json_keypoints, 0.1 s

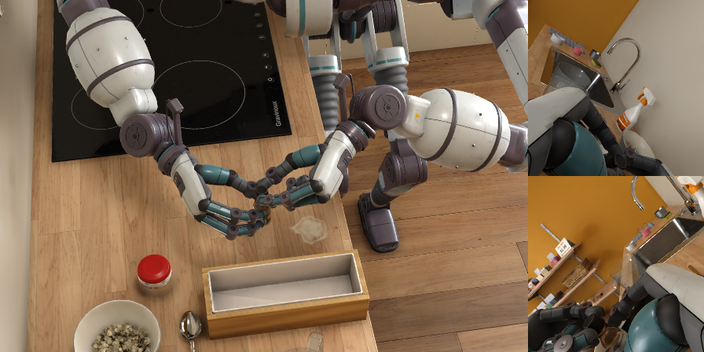R 657 -359 156, 26 94 -23, 96 -27 0, 24, tips 19 38 152, 30 82 155, 6 84 155. L 657 -342 196, -3 -93 -36, -100 3 1, 4, tips 18 -42 152, 24 -78 155, 9 -56 79. Camera 1590 -457 1418, -62 7 -78, 14 99 -2
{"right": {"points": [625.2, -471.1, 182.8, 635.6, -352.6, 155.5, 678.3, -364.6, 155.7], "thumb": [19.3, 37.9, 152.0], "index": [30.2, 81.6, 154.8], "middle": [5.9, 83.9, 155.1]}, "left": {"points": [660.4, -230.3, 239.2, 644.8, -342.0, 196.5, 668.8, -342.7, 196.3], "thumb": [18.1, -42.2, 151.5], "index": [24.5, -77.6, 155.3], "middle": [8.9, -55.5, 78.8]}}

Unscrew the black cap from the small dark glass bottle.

{"right": {"points": [624.4, -470.9, 183.1, 642.6, -354.5, 155.9, 671.2, -362.7, 156.0], "thumb": [26.6, 71.8, 138.8], "index": [29.3, 56.0, 145.5], "middle": [5.9, 67.4, 147.9]}, "left": {"points": [656.0, -230.8, 238.9, 648.0, -343.0, 196.0, 668.0, -342.6, 195.9], "thumb": [27.0, -74.5, 138.8], "index": [30.4, -40.2, 138.1], "middle": [8.9, -55.5, 78.7]}}
